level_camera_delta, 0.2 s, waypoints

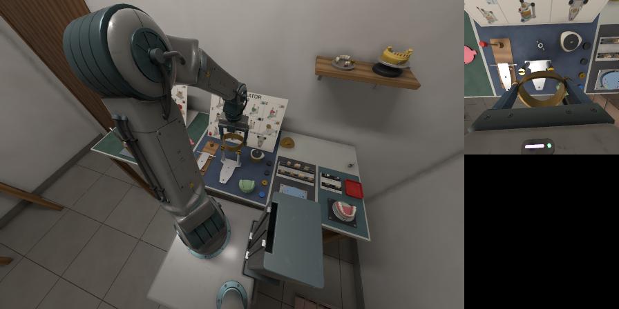R 6 514 471, 0 100 0, 96 0 -27, 96. Base. Head -74 54. Camera 733, 0 80 59, 100 0 0

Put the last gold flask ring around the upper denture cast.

R448497510500501500490 B500500500
